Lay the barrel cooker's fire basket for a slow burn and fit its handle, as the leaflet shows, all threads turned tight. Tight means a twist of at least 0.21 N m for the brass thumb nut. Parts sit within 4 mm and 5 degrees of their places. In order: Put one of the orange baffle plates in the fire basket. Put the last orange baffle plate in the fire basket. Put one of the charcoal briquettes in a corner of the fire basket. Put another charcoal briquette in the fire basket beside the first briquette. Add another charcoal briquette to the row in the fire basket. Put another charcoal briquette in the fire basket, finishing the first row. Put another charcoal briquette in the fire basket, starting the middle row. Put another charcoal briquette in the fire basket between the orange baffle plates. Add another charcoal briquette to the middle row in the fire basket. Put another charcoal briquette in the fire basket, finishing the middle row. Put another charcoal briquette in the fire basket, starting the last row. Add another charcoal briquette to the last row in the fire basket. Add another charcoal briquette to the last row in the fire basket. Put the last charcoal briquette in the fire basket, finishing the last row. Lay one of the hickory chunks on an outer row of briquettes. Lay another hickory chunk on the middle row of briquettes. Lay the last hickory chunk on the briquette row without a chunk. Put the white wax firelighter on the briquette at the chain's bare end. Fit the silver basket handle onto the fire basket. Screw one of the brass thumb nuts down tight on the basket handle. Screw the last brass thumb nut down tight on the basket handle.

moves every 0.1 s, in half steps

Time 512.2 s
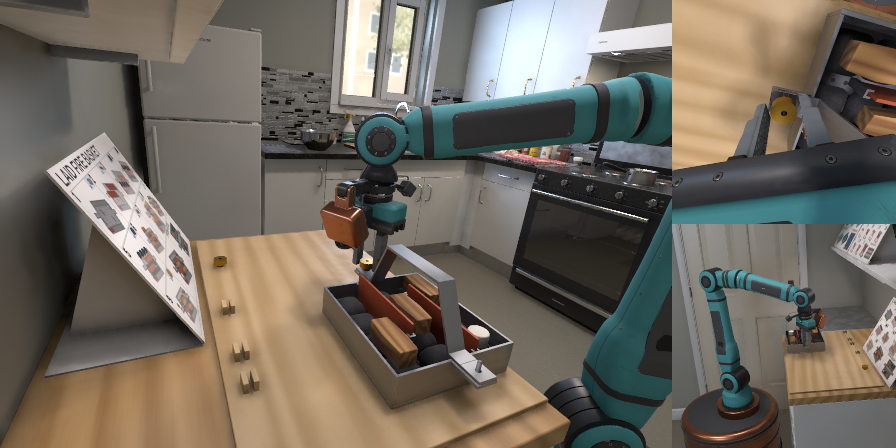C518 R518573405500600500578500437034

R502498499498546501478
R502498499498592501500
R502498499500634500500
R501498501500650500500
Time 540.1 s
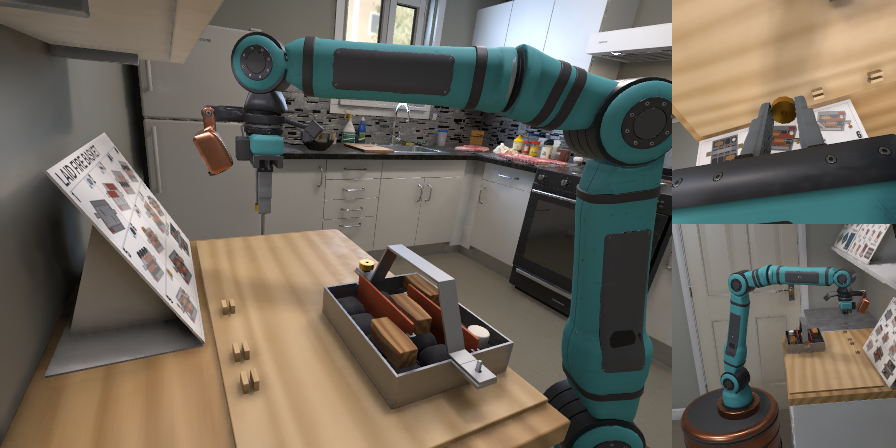C518 R469549404500600501533501406025

R596498424498392499500
R596498423498394499500
R597500424498394499500
R597500425499394499500
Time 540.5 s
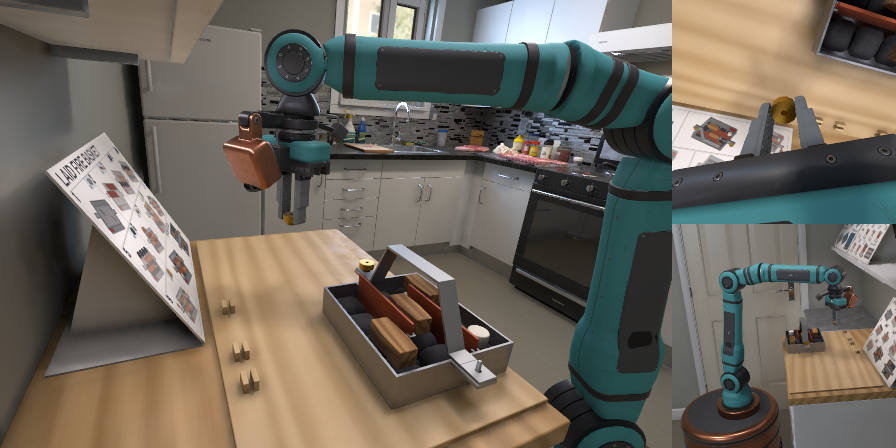C518 R485549391499600500582501443025

R596498424500392500500
R597498425500392500500
R597498425500392500500
R596498425500394498500
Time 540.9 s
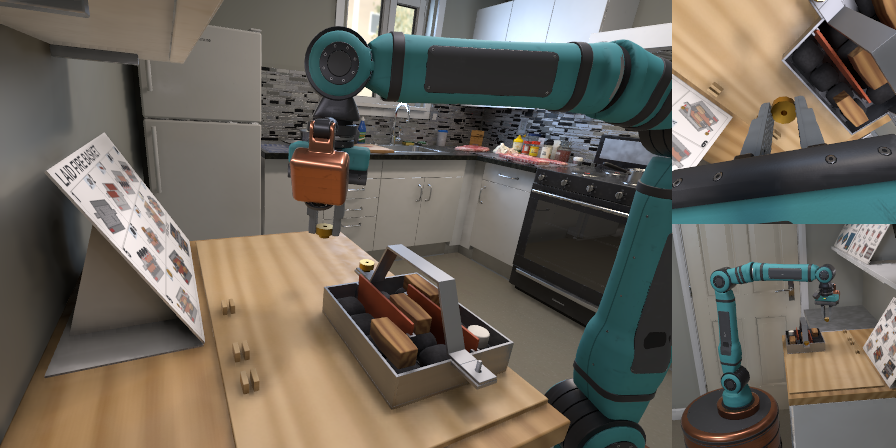C518 R499549380499600500600501496025

R597498424500394498500
R596498425500394498500
R596500424500392498500
R596500424500392500500
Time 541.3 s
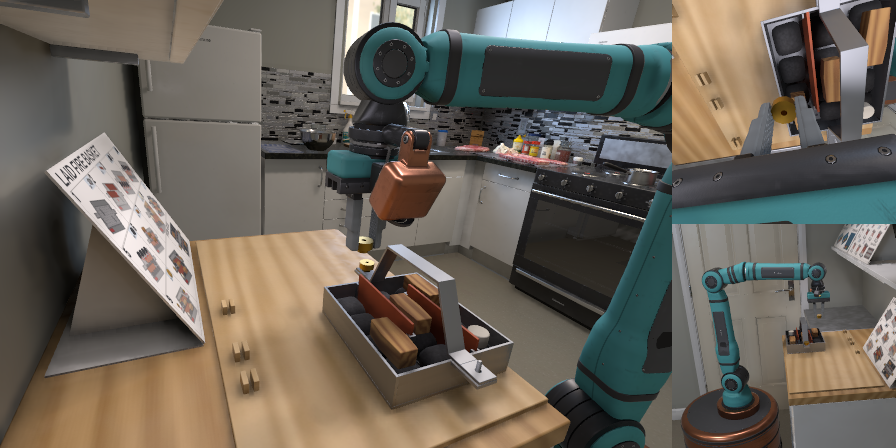C518 R513549369500600501587500549025

R595500425498392499500
R596498425498392499500
R596498426499394499500
R596498425499394498500
